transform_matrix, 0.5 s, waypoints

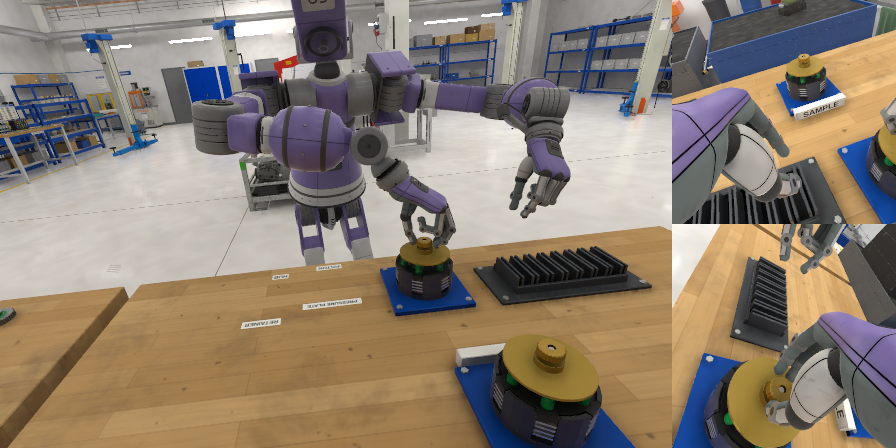R 505 74 120, 0 0 -100, 50 87 0, 30, tips 15 24 124, 23 69 125, 6 69 125, -10 40 65. L 538 260 168, -7 -37 -93, -98 17 0, 11, tips 15 -28 124, 15 -66 126, 6 -43 74, -10 -40 66. Base. Camera 1045 -217 440, -89 18 -41, 24 97 -9
right matrix: -0.867 0.498 0.000 0.505 0.498 0.867 0.000 0.074 0.000 0.000 -1.000 0.120; gripper: 0.030; thumb: 0.015 0.024 0.124; index: 0.023 0.069 0.125; middle: 0.006 0.069 0.125; ring: -0.010 0.040 0.065
left matrix: -0.159 -0.985 -0.067 0.538 -0.913 0.173 -0.369 0.260 0.375 0.002 -0.927 0.168; gripper: 0.011; thumb: 0.015 -0.028 0.124; index: 0.015 -0.066 0.126; middle: 0.006 -0.043 0.074; ring: -0.010 -0.040 0.066
base: 0.000 0.000 0.000

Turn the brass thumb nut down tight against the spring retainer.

right matrix: -0.867 0.498 -0.001 0.505 0.498 0.867 0.000 0.074 0.001 0.000 -1.000 0.120; gripper: 0.007; thumb: 0.018 0.051 0.115; index: 0.022 0.056 0.122; middle: 0.006 0.056 0.120; ring: -0.010 0.040 0.063
left ring: -0.010 -0.040 0.065
